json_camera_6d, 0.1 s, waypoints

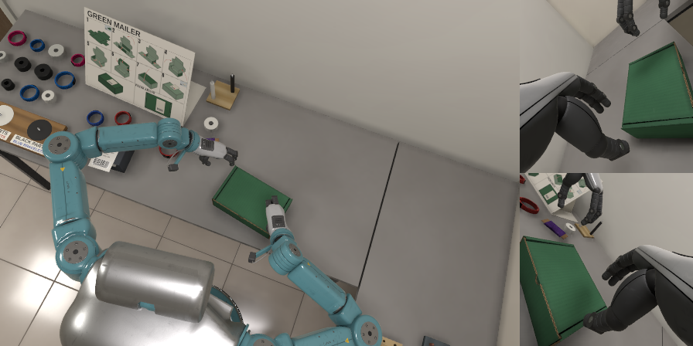R 34 135 1252, -7 10 99, -4 -99 10, 60, tips 15 9 124, 21 84 125, 5 84 126. L -129 -34 1312, 10 35 93, -99 6 9, 60, tips 15 -9 124, 21 -84 126, 4 -84 125. Base. Camera 1381, 5 -36 -93
{"right": {"position": [0.034, 0.135, 1.252], "rotation": [-0.997, 0.035, -0.072, -0.042, -0.994, 0.101], "gripper": 0.060, "thumb": [0.015, 0.009, 0.124], "index": [0.021, 0.084, 0.125], "middle": [0.005, 0.084, 0.126]}, "left": {"position": [-0.129, -0.034, 1.312], "rotation": [0.020, 0.934, -0.357, -0.994, 0.056, 0.091], "gripper": 0.060, "thumb": [0.015, -0.009, 0.124], "index": [0.021, -0.084, 0.126], "middle": [0.004, -0.084, 0.125]}, "base": [0.000, 0.000, 0.000]}

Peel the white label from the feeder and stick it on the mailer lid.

{"right": {"position": [0.034, 0.135, 1.253], "rotation": [-0.997, 0.035, -0.074, -0.043, -0.993, 0.113], "gripper": 0.060, "thumb": [0.015, 0.010, 0.124], "index": [0.022, 0.084, 0.125], "middle": [0.004, 0.084, 0.125]}, "left": {"position": [-0.141, -0.035, 1.307], "rotation": [0.056, 0.933, -0.355, -0.992, 0.093, 0.087], "gripper": 0.059, "thumb": [0.016, -0.009, 0.124], "index": [0.022, -0.085, 0.126], "middle": [0.004, -0.084, 0.125]}, "base": [0.000, 0.000, 0.000]}
